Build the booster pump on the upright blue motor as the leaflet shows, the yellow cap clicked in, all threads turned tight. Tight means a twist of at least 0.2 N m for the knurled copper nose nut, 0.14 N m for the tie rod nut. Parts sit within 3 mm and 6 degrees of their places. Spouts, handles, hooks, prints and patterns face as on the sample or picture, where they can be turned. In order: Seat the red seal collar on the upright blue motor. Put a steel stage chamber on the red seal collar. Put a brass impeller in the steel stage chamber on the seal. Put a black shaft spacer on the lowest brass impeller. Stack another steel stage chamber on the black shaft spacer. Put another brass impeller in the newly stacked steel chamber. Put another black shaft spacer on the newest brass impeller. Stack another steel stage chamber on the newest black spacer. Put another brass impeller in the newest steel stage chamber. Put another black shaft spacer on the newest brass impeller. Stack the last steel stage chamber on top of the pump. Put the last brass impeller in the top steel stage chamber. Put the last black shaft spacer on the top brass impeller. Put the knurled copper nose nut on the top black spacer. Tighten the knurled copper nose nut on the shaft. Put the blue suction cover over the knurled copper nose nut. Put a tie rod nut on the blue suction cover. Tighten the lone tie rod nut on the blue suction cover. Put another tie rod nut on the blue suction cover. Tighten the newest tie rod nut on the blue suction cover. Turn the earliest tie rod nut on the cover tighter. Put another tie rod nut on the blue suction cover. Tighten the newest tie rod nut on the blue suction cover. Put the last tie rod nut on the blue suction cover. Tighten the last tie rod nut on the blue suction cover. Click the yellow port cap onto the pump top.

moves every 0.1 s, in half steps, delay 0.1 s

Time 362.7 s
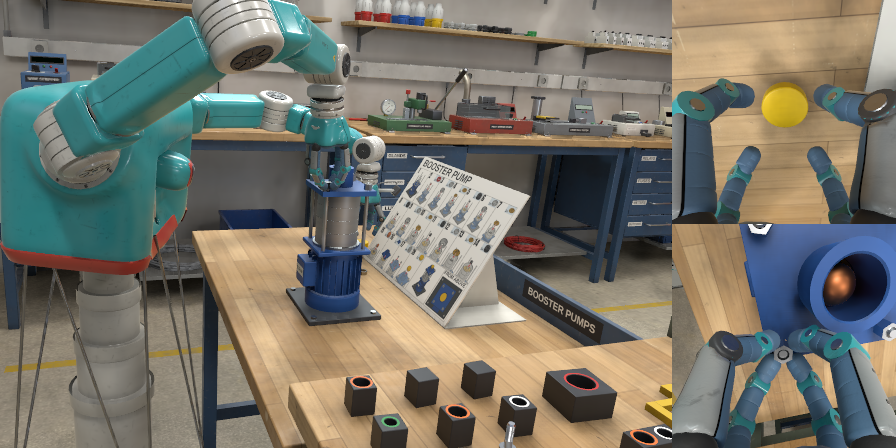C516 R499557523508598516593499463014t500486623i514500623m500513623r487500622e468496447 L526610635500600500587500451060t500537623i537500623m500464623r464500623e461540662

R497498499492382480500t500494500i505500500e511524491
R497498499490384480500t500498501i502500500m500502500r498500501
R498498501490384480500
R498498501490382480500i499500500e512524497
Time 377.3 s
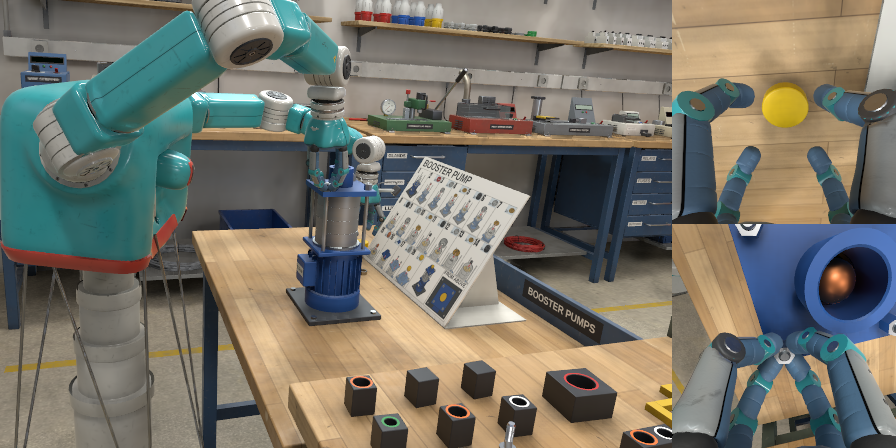C516 R499558523507599514575504434008t500489623i511500623m500510623r490500622e467492450 L526610635500600500587500451060t500537623i537500623m500464623r464500623e461540662

R499490498499428487500t500498499i503500500m500503500r498500500e503512486
R499492498497394482500t500497499i503500499m500504499r497500499e507520484
R498494501492384480500t500494499i506500499m500508500r493500499e512526487
R496496502490382480500t500494499
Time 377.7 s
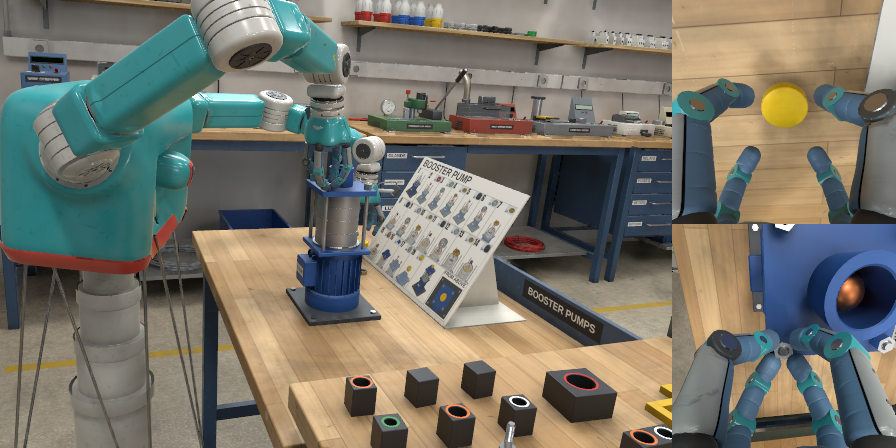C516 R499557522508598516595497469014t500485623i515500624m500513623r487500623e467494448 L526610635500600500587500451060t500537623i537500623m500464623r464500623e461540662

R496498502490382480500t500496500i504500500e512524493
R498498501492384480500t500501501i499500500m500500501r500500501
R498498501492384481500i498500500m500499500r501500501e510522494
R497498499490382480500m500498500
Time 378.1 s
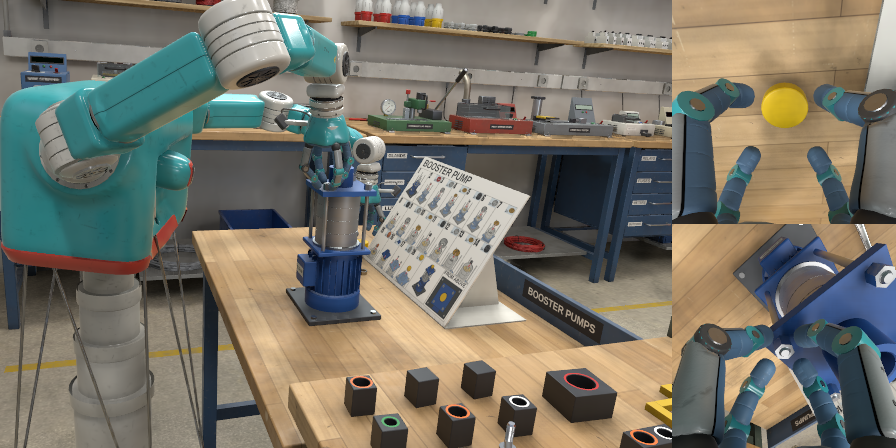C516 R499556523509598517576483562025t500481623i519500623m500519624r481500623e470501446 L526610635500600500587500451060t500537623i537500623m500464623r464500623e461540662

R497498499490382480500t500501500
R496498502490382480500e510520498
R498498501490384480500
R498498501490382480500
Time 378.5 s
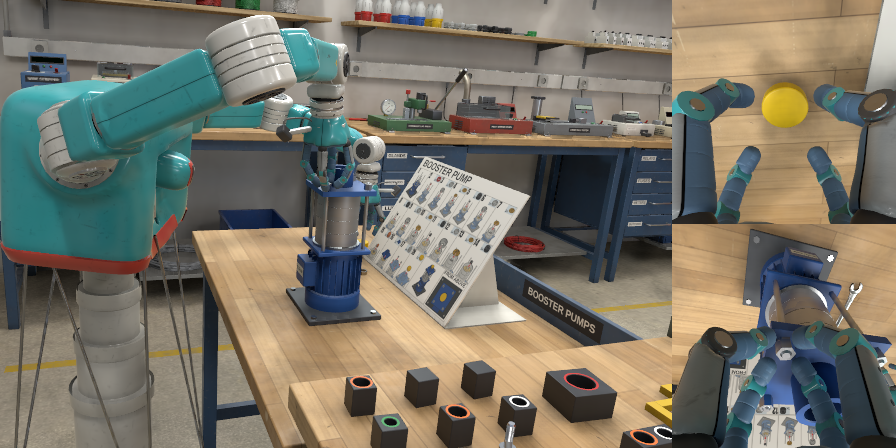C516 R499557522508598517509483598021t500483623i517500623m500517623r482500623e472505445 L526610635500600500587500451060t500537623i537500623m500464623r464500623e461540662

R498498501490382480500e508520499
R498496501492384480500
R496496500492384480500
R497498499490382480500e506516500
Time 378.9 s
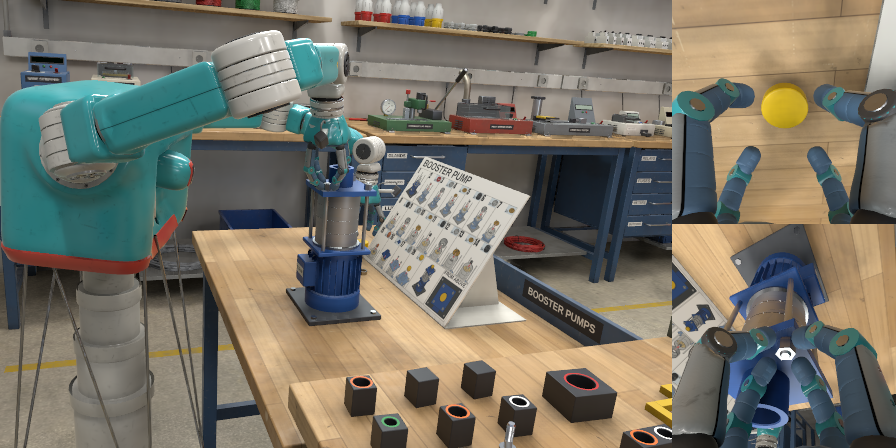C516 R499556523508598516429494570021t500483623i517500623m500517623r482500623e474509445 L526610635500600500587500451060t500537623i537500623m500464623r464500623e461541662

R498498501490384480500
R498498501491384482500t500505500i495500500m500495500r505500500
R497502499489382483500e508518503
R498504501490408487500t500506500m500494500r505500500
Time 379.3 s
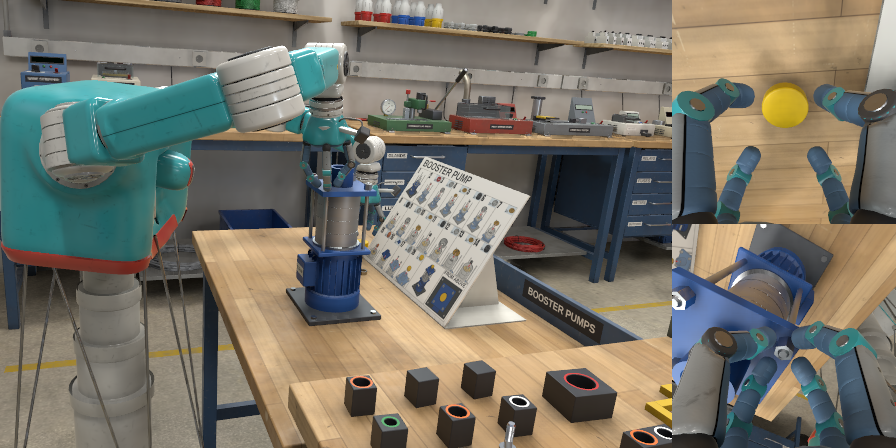C516 R499557522508598516401510490020t500483623i517500623m500517623r483500623e476514445 L526610635500600500587500451060t500537623i537500623m500464623r464500623e461540662

R498500501493456494500t500506500i495500500m500494500r501500500
Rt500501500i497500500m500494500
R497500499t500504498i496500498m500495498r506500498
Rt500511493i487500492m500486491r517500491
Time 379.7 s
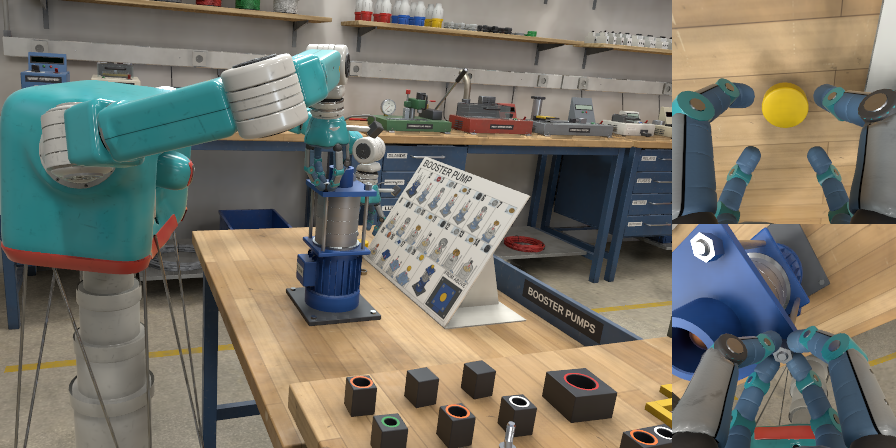C516 R499557522507599514415513450010t500488624i512500624m500512624r486500624e477515446 L526610635500600500587500451060t500537623i537500623m500464623r464500623e461540662

Rt500518489i478500485m500478484r525500484
Rt500519487i476500483m500476482r526500482
R500496500500500500500t500519488i477500485m500477484r525500483
R500496500501508502500m500478485r524500484
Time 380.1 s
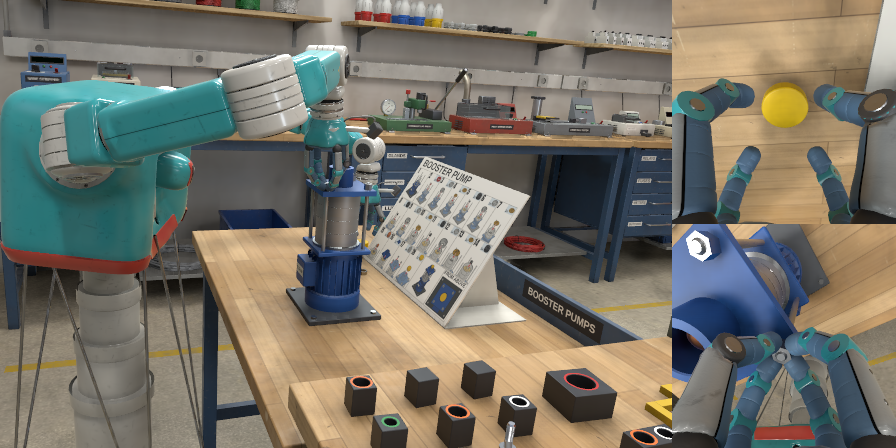C516 R499558522507599514414513450007t500488623i510500622m500509622r489500623e477515446 L526610635500600500587500451060t500537623i537500623m500464623r464500623e461540662

R500496500503548507500t500519488
R500496500505592513500e494482500
R500496500506614515500
R502496499508620514500
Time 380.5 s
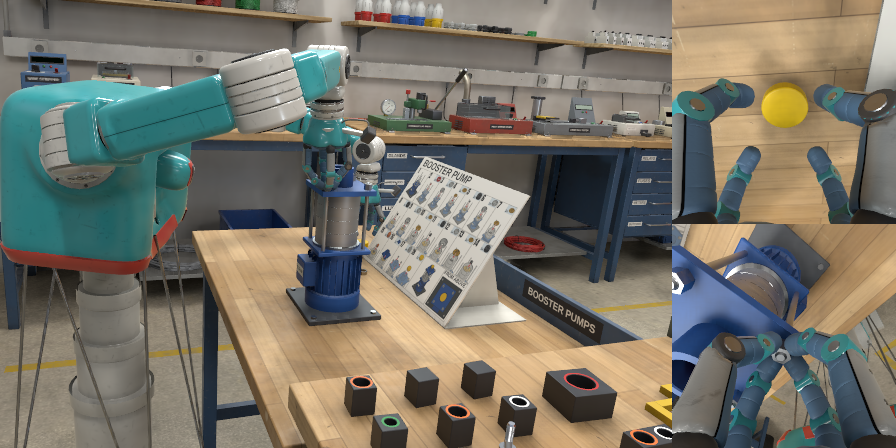C516 R499558523506599514401507493007t500488623i510500622m500509622r489500623e476514446 L526610635500600500587500451060t500537623i537500623m500464623r464500623e461541662

R501496497509620516500i479499486m500479486r524499484e492478501
R501496497509620516500
R501496497507620517500i479499486m500478485r525499483
R499496498509620516500i478499486m499477484r525499483e492480501
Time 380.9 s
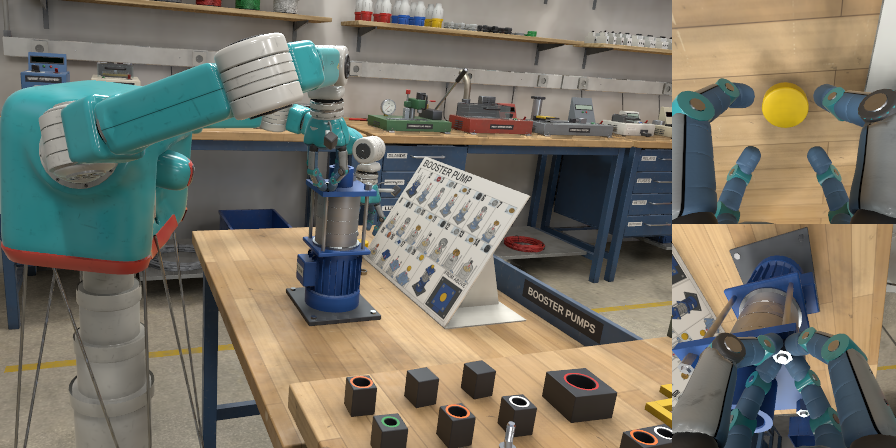C516 R499558523507599514431495572007t500489623i511500622m500510623r488500623e474509446 L526610635500600500587500451060t500537623i537500623m500464623r464500623e461540662

R499496498509620516500i478499486m499476483r525499483
R499496498509620516500i478499486r525499483e489478500
R499496498509620516500t500517490i478499485r525499483
R499496498509618516500i477499485m499475482r525499483e490478502
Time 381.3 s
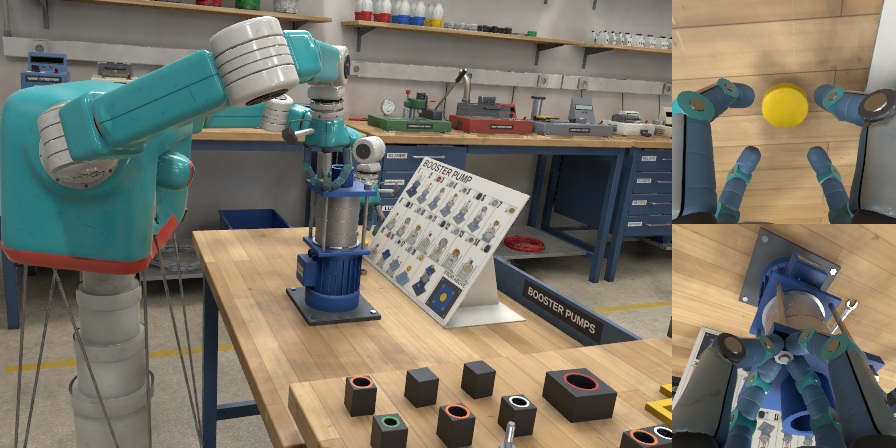C516 R499558523507599514525485596007t500490622i511500622m500511623r489500623e472504447 L526610635500600500587500451060t500537623i537500623m500464623r464500623e461541662

R499496498509618516500
R499494498509618516500e488476503
R499494498509616516500t500516490i476499484m499475481r524499484
R499494498509618516500e484472504
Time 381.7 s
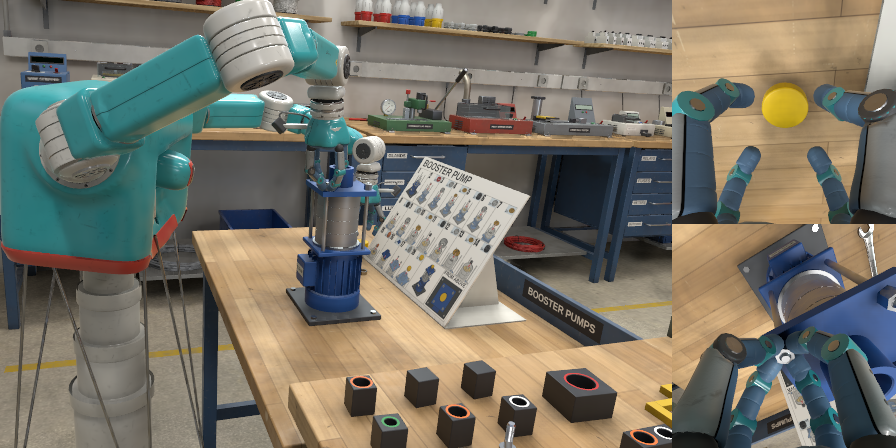C516 R499558523507599513591488541007t500490622i512500623m500511623r489500622e470499448 L526610635500600500587500451060t500537623i537500623m500464623r464500623e461540662

R499494498509618516500
R498494496509618516500i475499483m499475482r523499485
R498494496509618516500e483472507
R498494496508610514500t500513493i481499488m500481488r518499490
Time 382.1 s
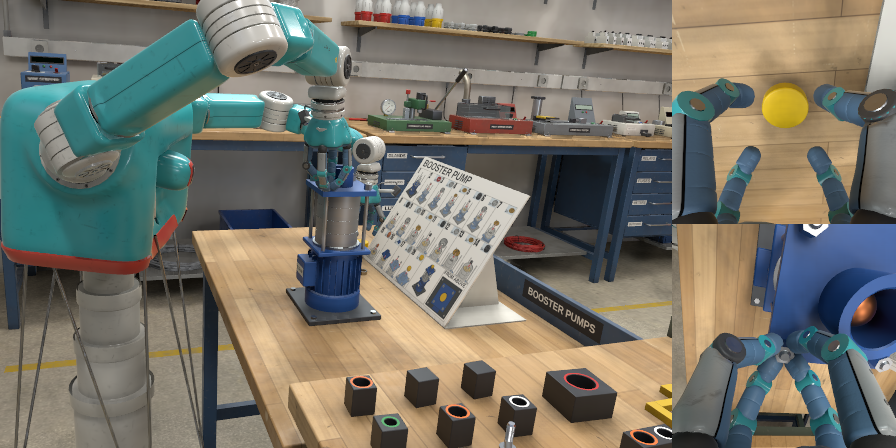C516 R499558523506599514589501455007t500489623i512500623m500509622r490500622e467493450 L526610635500600500587500451060t500537623i537500623m500464623r464500623e461540662

R498494496507568508500t500505497i493500496m500494497r506500497
R497492499504518500500t500501499i501500500m500502500r499500500
R497490499500456489500t500500499i502500500m500504501r498500500
R498490501497406482500t500499499i503500500m500505500r497500500e507516484
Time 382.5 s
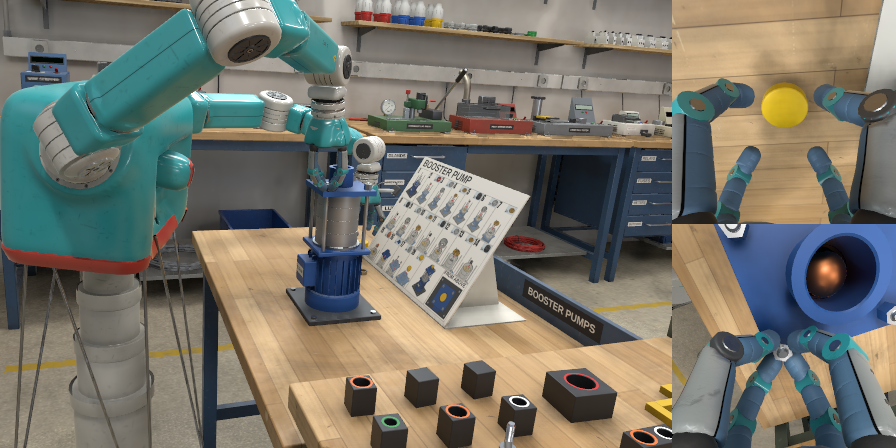C516 R499557522508599515581503441011t500486624i514500624m500511623r488500623e466493449 L526610635500600500587500451060t500537623i537500623m500464623r464500623e461540662

R497492499494386481500t500498499i504500500m500505500r496500500e510522487
R497496499491384482500t500495499i506500500m500507500r493500500e513526490
R498498501490384480500t500495500
R498498501492382480500t500498501i501500500m500502501r498500501e513524495
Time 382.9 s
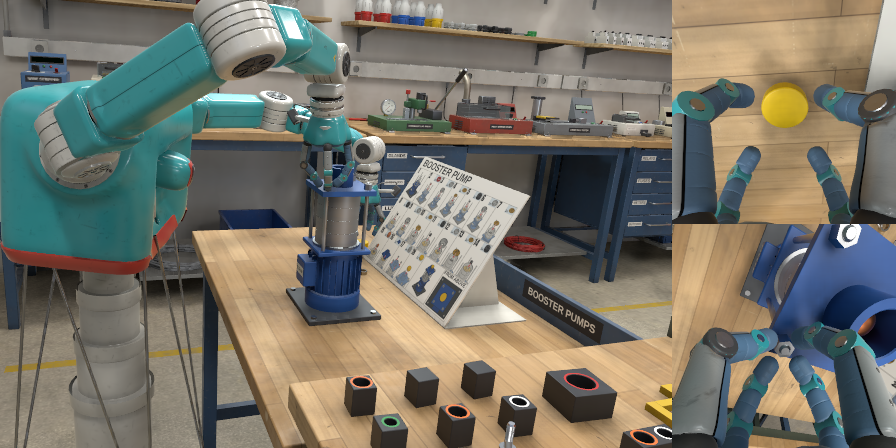C516 R499556522508598516599490512020t500483623i517500623m500516623r484500622e468496447 L526610635500600500587500451060t500537623i537500623m500464623r464500623e461541662

R496498500490382480500t500501500
R496496502490384480500
R498498501490384480500e512524497
R500498500490382480500
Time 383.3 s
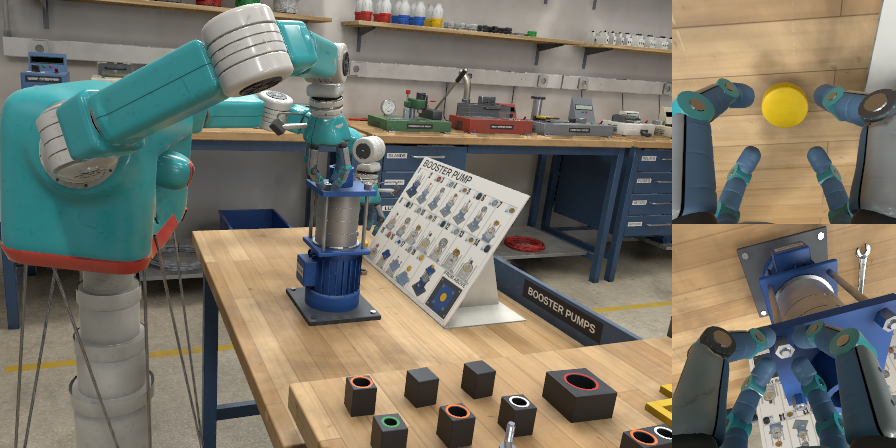C516 R499556522508598516551482584021t500483623i518500623m500517624r482500623e471502446 L526610635500600500587500451060t500537623i537500623m500464623r464500623e461540662

R496498502491382482500e508518499
R496498502491384482500
R498496501492384480500
R499498498492382480500e507518497
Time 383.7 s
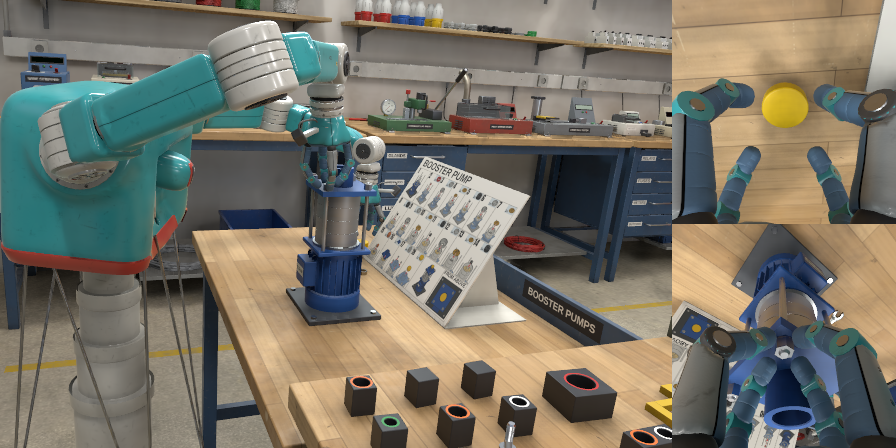C516 R499557523508598516466488593021t500483623i518500623m500517624r483500623e473506445 L526610635500600500587500451060t500537623i537500623m500464623r464500623e461541662

R497498499490382480500
R496496502490384480500
R498498501492384480500e508522499
R498498501492382481500t500504500i495500500m500495499r504500500
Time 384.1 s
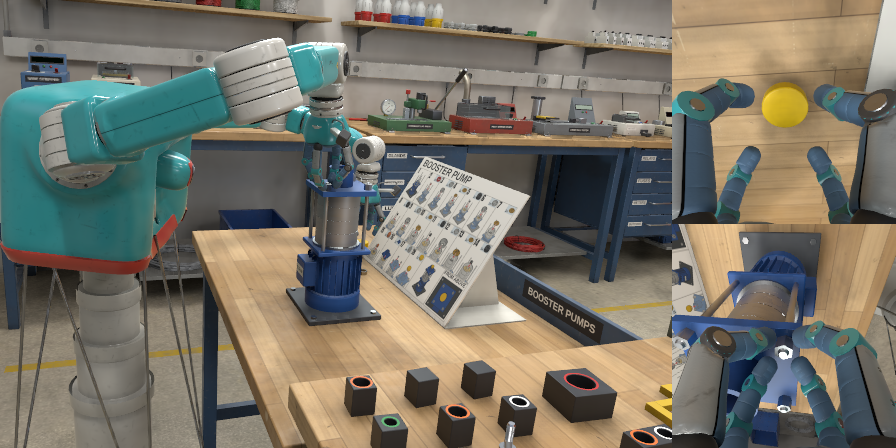C516 R499556522509598517403505523021t500483623i518500623m500517624r483500623e475512445 L526610635500600500587500451060t500537623i537500623m500464623r464500623e461540662

R497500499489382483500m500494499r505500500e508518503
R498502501489390483500t500504501i494500500r505500500
R498502501492432490500t500504500i494500500m500495500r506500500
R497502499495476498500t500505500i494500499m500498500r500500499
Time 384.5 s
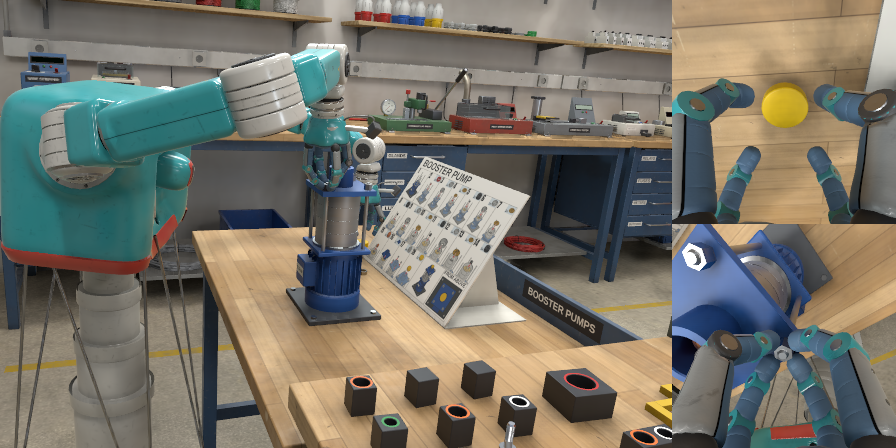C516 R499557522507599515414514451012t500487624i513500624m500512623r487500624e477515446 L526610635500600500587500451060t500537623i537500623m500464623r464500623e461540662

Rt500503498i495500497m500496498r505500497
Rt500510494i486500491m500486492r515500491
Rt500516490i478500485m500478485r524500485
R498498501t500515491i479500487m500479486r523500486
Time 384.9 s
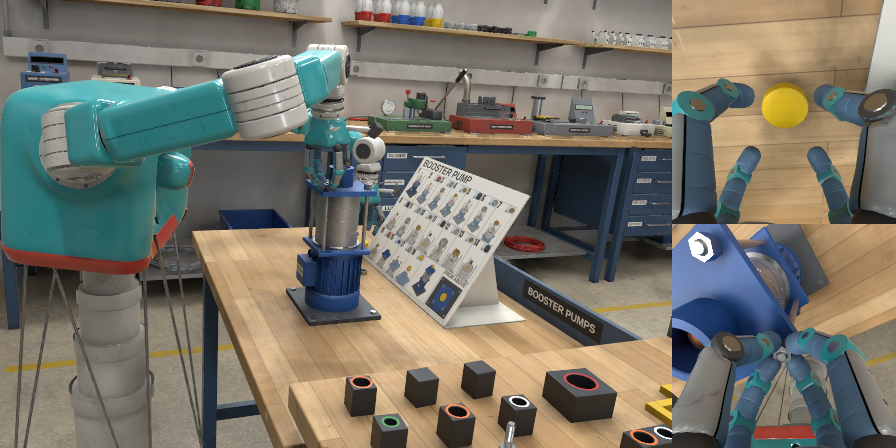C516 R499557522507599514415513450009t500488623i511500623m500511623r488500623e477515446 L526610635500600500587500451060t500537623i537500623m500464623r464500623e461540662

R498496501500508500500t500517489i476500484m500476483r525500483
R497496499502544506500t500521485i471500478m500471478r530500477e494486496
R499496498506582510500t500522484i470500476m500470476r531500475
R499496498508600514500t500522484i469500475m500470475r532500474
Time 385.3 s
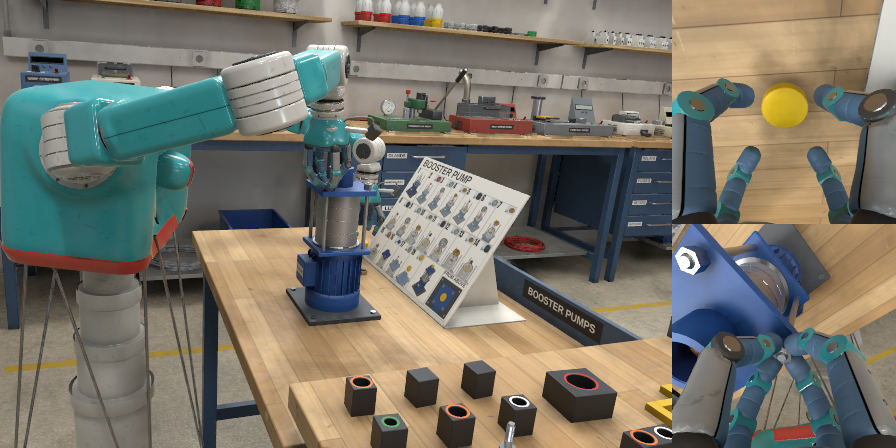C516 R499558522507599514405511470008t500489622i510500622m500510622r489500622e476514446 L526610635500600500587500451060t500537623i537500623m500464623r464500623e461540662

R499496498508602514500t500523483i468500473m500468473r533500472e492482497
R499496498506604515500r534500472
R499496498506604515500
R499496498506604515500
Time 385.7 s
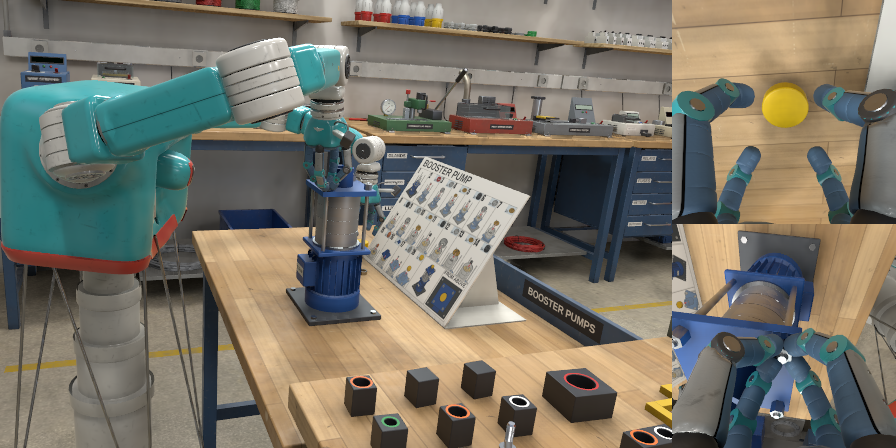C516 R499558523507599514410500545007t500490622i510500622m500510622r489500622e475511446 L526610635500600500587500451060t500537623i537500623m500464623r464500623e461540662

R499496498508604514500e491480499
R499496498508604514500t500522484i469500474m499467471
R499496498505604513500
R499496498506604515500e492480501
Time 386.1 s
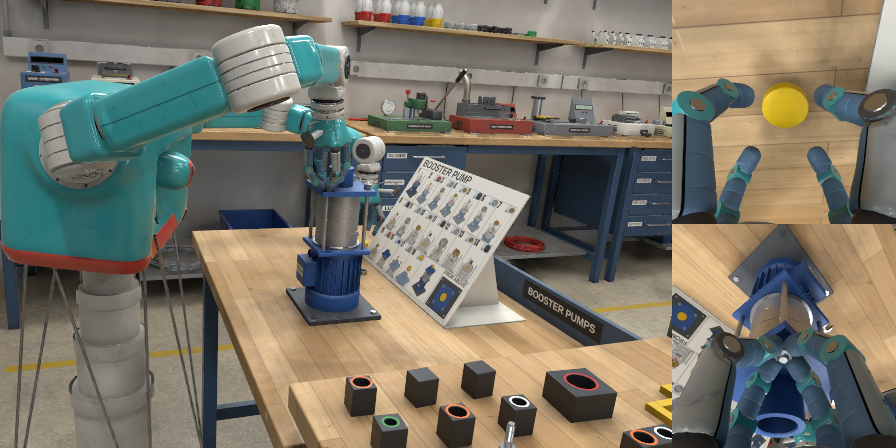C516 R499558523507599514468489594007t500490621i510500622m500511622r489500622e474507446 L526610635500600500587500451060t500537623i537500623m500464623r464500623e461541662

R499494498508604514500
R499494498508606514500t500520486m499467471r534501471
R501494502507598512500t500517488i468501474m499464470r533501472e491480504
R501494502505562507500i469501474m499464469r532501472
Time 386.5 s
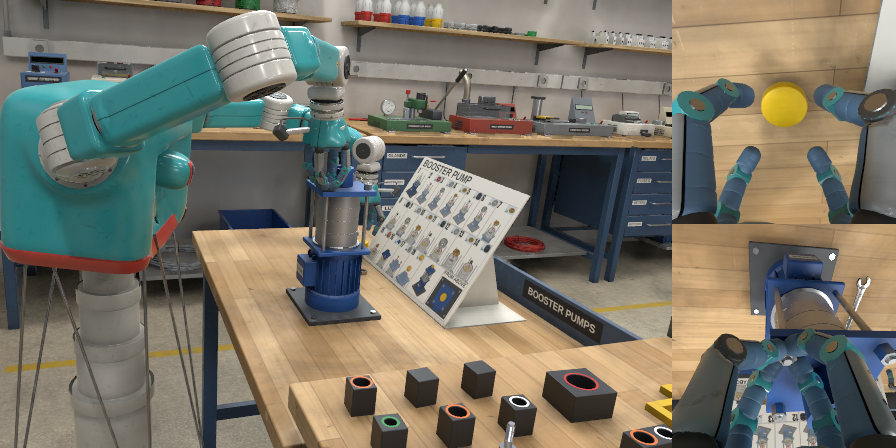C516 R499558522506599513550485585007t500493620i510500622m500513623r490500622e471502447 L526610635500600500587500451060t500537623i537500623m500464623r464500623e461540662

R503494501503524501500i468501474m499464469r532501473
Ri468502473m499464468r532502472
R500498500500496500500i468502473m499464469r532502473
Rt500517488i467502472m499463468r532502472
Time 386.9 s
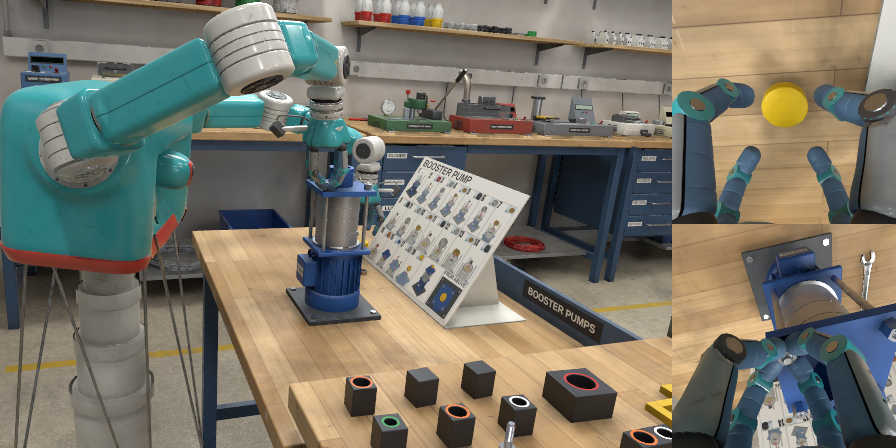C516 R499558522507599514558485580007t500493620i510500622m500513623r490500622e471501447 L526610635500600500587500451060t500537623i537500623m500464623r464500623e461540662

Ri468502473m499463468r532502473
Ri468503473m499463468r532503473
Rt500516489i468503473m499463468r532503473
R500496500t500509495i481502489m499478487r519502489
R500494500501502497500t500501500i499500500m500499500r501500500
R503492501501478493500t500499500i501500500m500501500r499500500
R503490501501432487500t500498499i502500499m500502499r498500499
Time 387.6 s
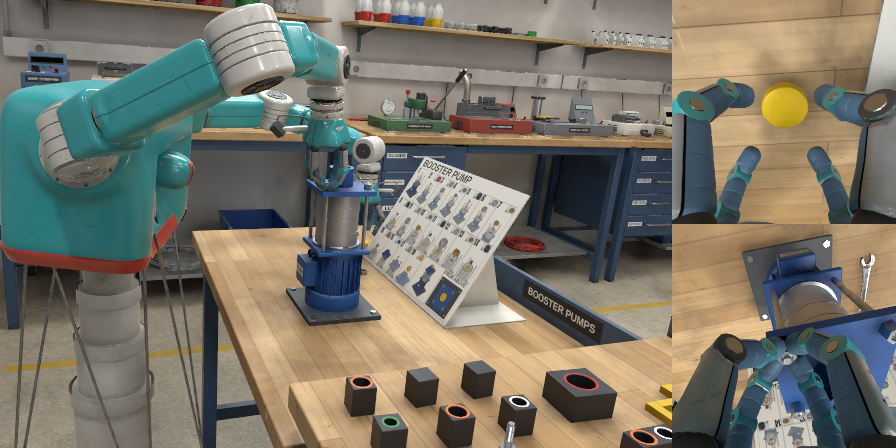C516 R499558522507599514557485581009t500492621i511500623m500514624r490500623e471502447 L526610635500600500587500451060t500537623i537500623m500464623r464500623e461540662

R501490502497400482500t500497499i502500499m500503499r497500499e505516491
R498494501492390481500t500494500i505500499m500505500r493500500e505514496
R496496502490388480500t500491501i506500499m500505500r493500501
R496500502490390480500t500493502i505500500m500503500
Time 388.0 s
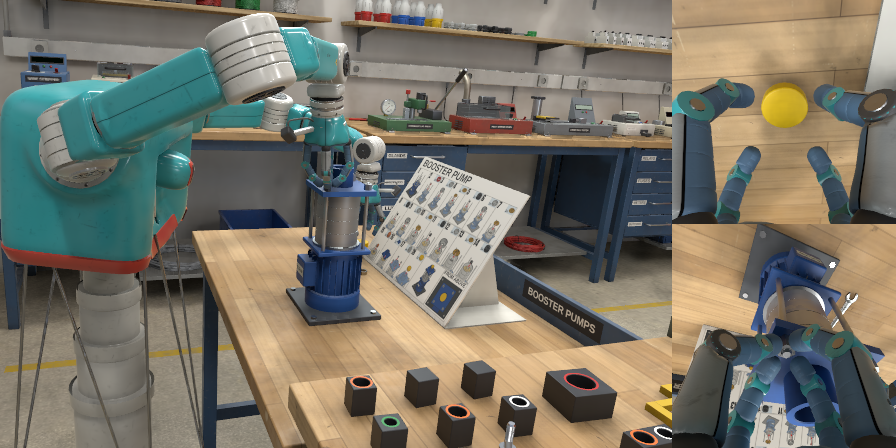C516 R499556522508598516495484599016t500488621i515500623m500517623r486500622e472505445 L526610635500600500587500451060t500537623i537500623m500464623r464500623e461540662

R498502501489414489500t500501502i496500501m500494500r503500501
R499504503486458502500t500502502i497500501m500495500
R500502504483488507500t500504500i496500500m500494499e508492531
R499500503487500505500t500505500i494500500m500494500r506500500
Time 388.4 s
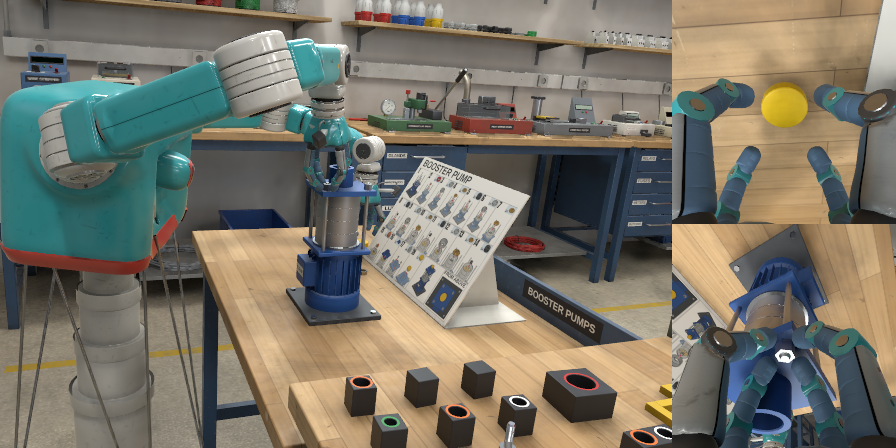C516 R499558523505599511439495579018t500484623i516500624m500515624r485500624e475508449 L526610635500600500587500451060t500537623i537500623m500464623r464500623e461540662

Rt500506500i499500500m500494500r506500500
R497498499498500501500m500495500r506500499
Rt500502500i497500499m500498499r503500499
Rt500509494i482500491m500484490r517500490
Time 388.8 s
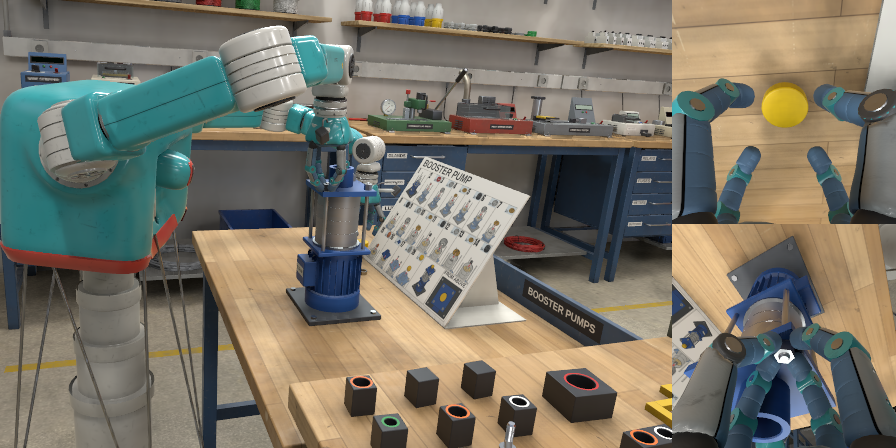C516 R499558523503600506439497579010t500488624i516500624m500512624r488500625e475507451 L526610635500600500587500451060t500537623i537500623m500464623r464500623e461540662

Rt500519487i469500480m500471479r529500479
Rt500521484i465500474m500468475r533500474
Rt500522483i463500470m500467472r535500470
R500498500500508500500t500523483i462500469m500466471r536500469
R500498500502522499500
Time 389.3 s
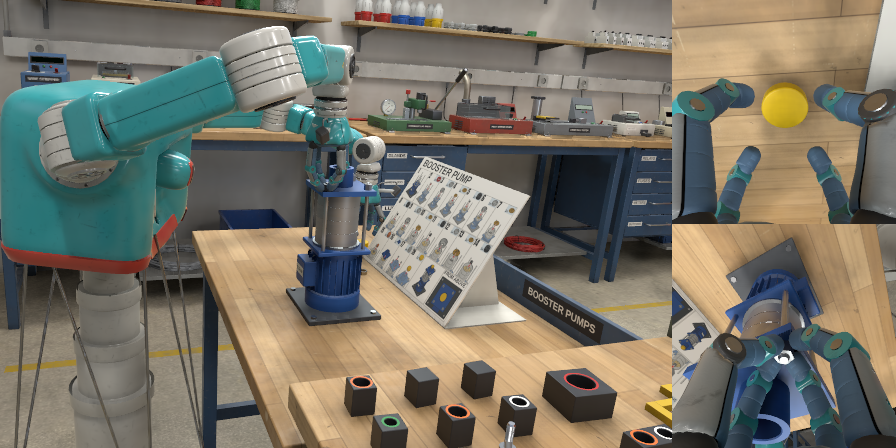C516 R499558523503600506440497580007t500491622i515500624m500511623r489500623e475507451 L526610635500600500587500451060t500537623i537500623m500464623r464500623e461540662

R498498501502530499500t500522484r535500470
R498496501503534501500t500520486i465500472m500468474r532500474
R498496501503536501500
R498496501502536499500t500522483i464500469m500466470r534500470
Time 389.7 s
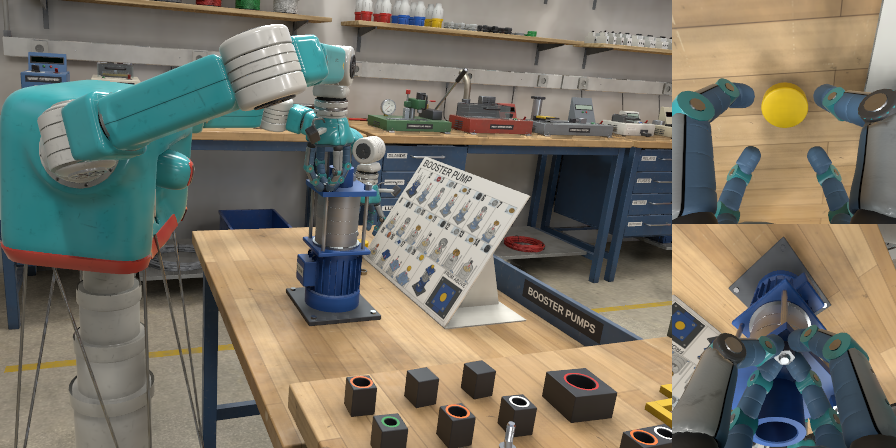C516 R499558523502600506460496591007t500490622i513500624m500511623r490500623e475507451 L526610635500600500587500451060t500537623i537500623m500464623r464500623e461540662

R500496500502532499500i464500470e494486500
R500496500500522500500t500523483i470500476m500466471
R500496500500516500500
R502496499501514502500
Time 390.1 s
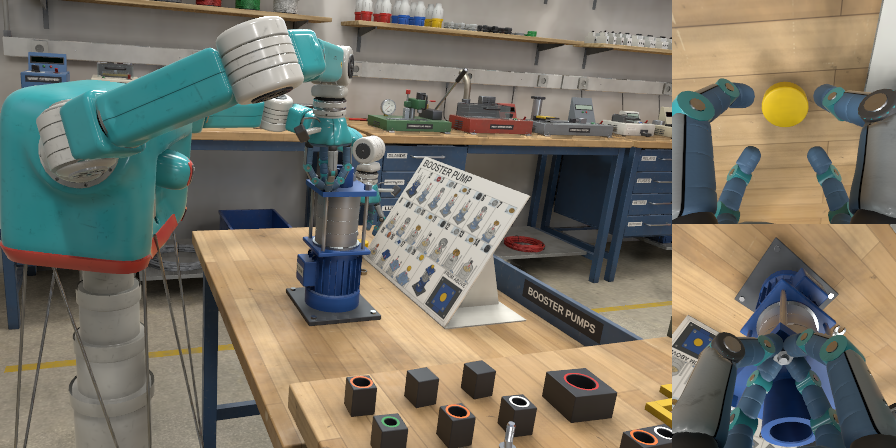C516 R499558523504600506478495597008t500489622i509500622m500511623r489500623e474504451 L526610635500600500587500451060t500537623i537500623m500464623r464500623e461540662

R502496499503512501500
R502496499502512499500
R502496499500514500500
R502496499500514500500
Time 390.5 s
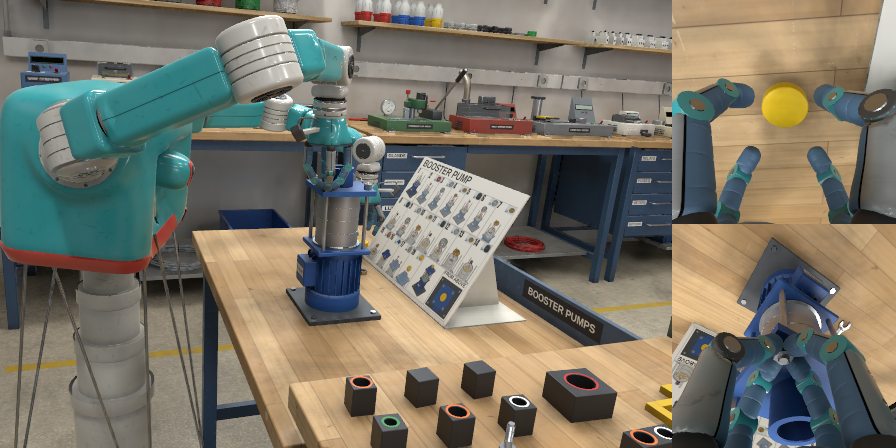C516 R499558523504600506487494599008t500490622i509500622m500511623r489500623e474504451 L526610635500600500587500451060t500537623i537500623m500464623r464500623e461540662

R502496499500512500500i471500477
R502496499501512502500
R502496499501514502500
R502496499500514500500i472500478m499466471
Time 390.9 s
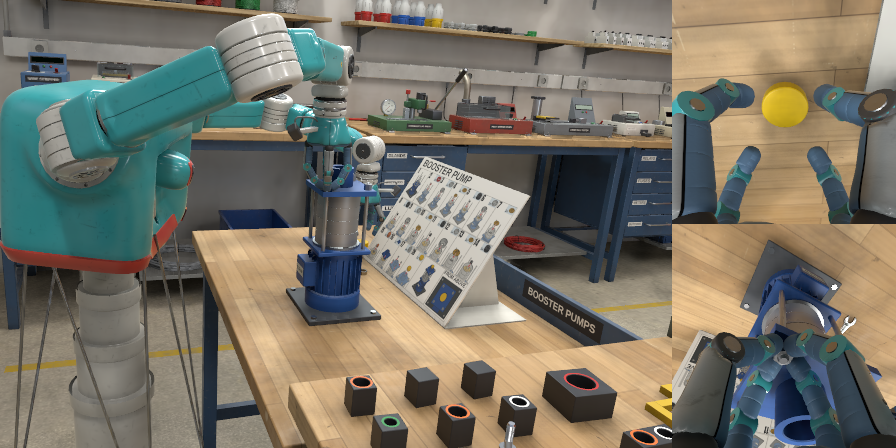C516 R499558523503600506498494600008t500489622i509500622m500511623r489500623e474504451 L526610635500600500587500451060t500537623i537500623m500464623r464500623e461540662

R502496499500510500500
Rm499466470
Rt499524483i473501479m498466471r536500469
Rt499524483m498466471
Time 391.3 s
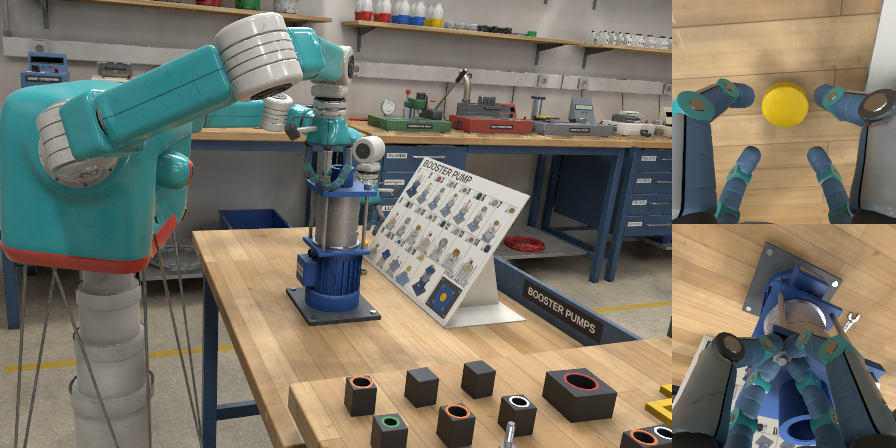C516 R499558523503600506502494600007t500490622i508500621m500510623r489500623e474504451 L526610635500600500587500451060t500537623i537500623m500464623r464500623e461540662

Rt499524483m498466471
R500498500t499524483m498466471
Rt499524483i473501480m498466471
Rt499524482i474501480m497466470
Rt499524482m497466470r537500468
R498498501t499523482m497466470
Rt499523483i475501481m497466470
Rt499523483m497466470
Rt499523483m496466470
R498498501500500500500t499523483m496466470
Rt499523483i476500482m496466470r537500467
Rt499523483m496466470
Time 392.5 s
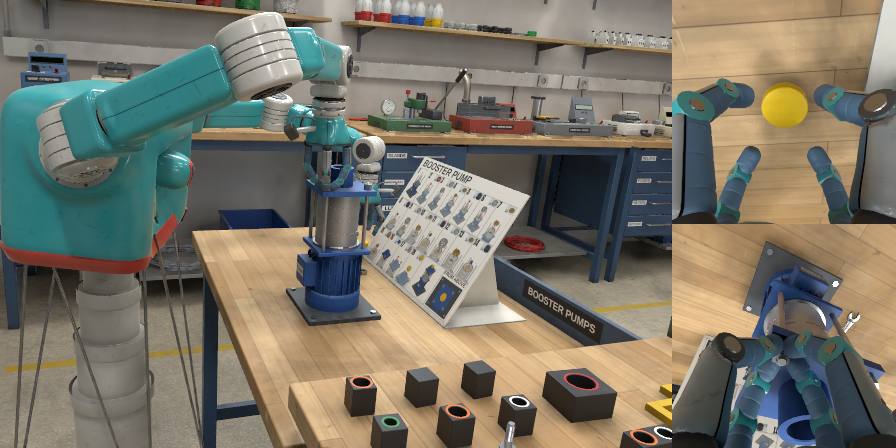C516 R499558523504600506502494600007t500490622i508500621m500510623r488500623e474503451 L526610635500600500587500451060t500537623i537500623m500464623r464500623e461540662

Rt498523483m496466470
Rt499519487i480500487m498471477r532500475
R502496499t500508496i492500496m498487493r514500493
R504496498t500499500i501500500m500501500r500500501
R504496498t500498500i502500500m500502500r498500500
Rt500498499i502500499m500503499r497500499
Rt500497499i503500499m500503499r496500499
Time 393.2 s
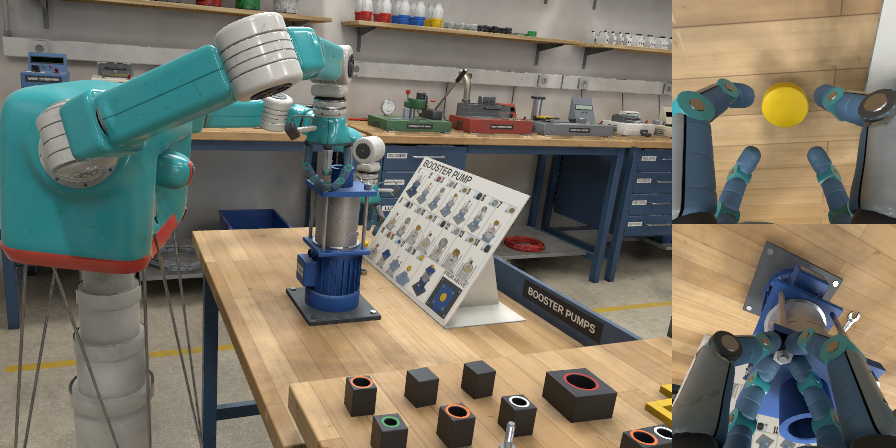C516 R499558523503600506502494600013t500487623i511500623m500513624r486500624e474504451 L526610635500600500587500451060t500537623i537500623m500464623r464500623e461540662

Rt500493500i507500499m500506499r493500499
Ri508500500m500506500r495500500
Rt500496501i507500501
Ri503500501
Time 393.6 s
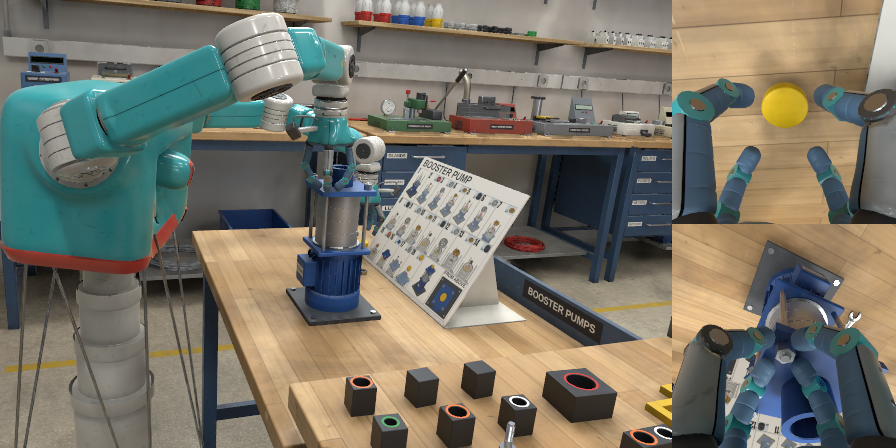C516 R499558523503600506502494600024t500481622i518500622m500518622r481500623e474504451 L526610635500600500587500451060t500537623i537500623m500464623r464500623e461540662

Ri501500501m500502501
R498496501500488500500
R498496501499470498500t500502500i498500500m500499501r502500500
R498498501498444496500t500504499i495500498m500495498r506500498
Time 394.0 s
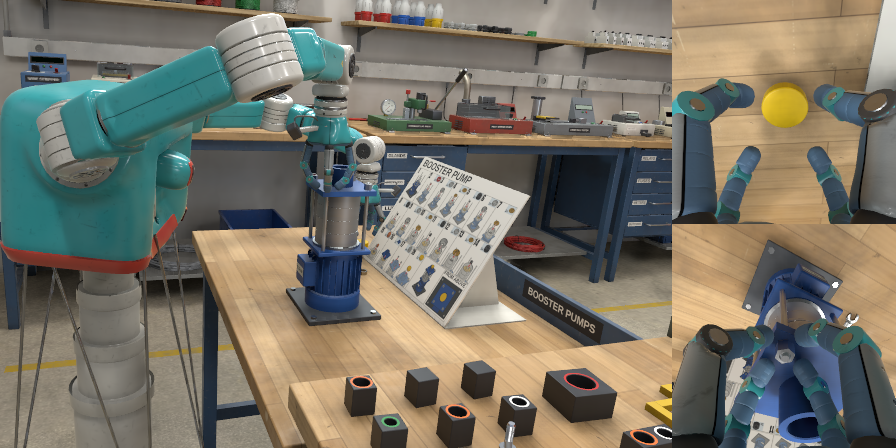C516 R499558523503600506495494600026t500480623i520500623m500520623r481500623e474504451 L526610635500600500587500451060t500537623i537500623m500464623r464500623e461540662

R498498501498424494500t500509496i487500494m500486494r514500494
R497498499500426494500t500504500i496500500m500495500r504500500e503512492
R497498499502440495500i499500502r501500502
R497496499501466497500t500500502i505500502m500506502r495500502
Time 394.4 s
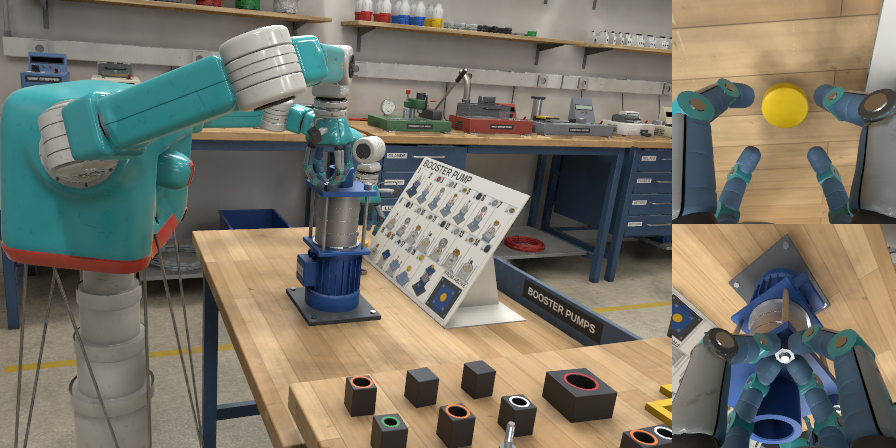C516 R499558523504600508443496582014t500487622i514500622m500513622r486500622e475507450 L526610635500600500587500451060t500537623i537500623m500464623r464500623e461540662

R498498501497488499500t500502501r496500501
R498498501496498502500t500504500m500504500
Rt500504500
Rt500503498i495500498m500495498r506500497
